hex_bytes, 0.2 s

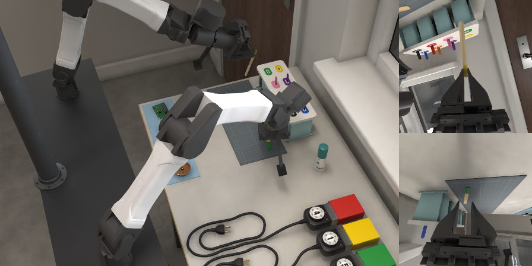R 141 1130 976, -1 77 64, -100 1 -3, 27. L 94 981 1159, 89 40 22, -15 -20 97, 9. Camera 1171, -4 75 66, 100 5 0

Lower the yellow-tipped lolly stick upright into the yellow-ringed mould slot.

800800800800800800A3F6A38C89497715E35CEEBC
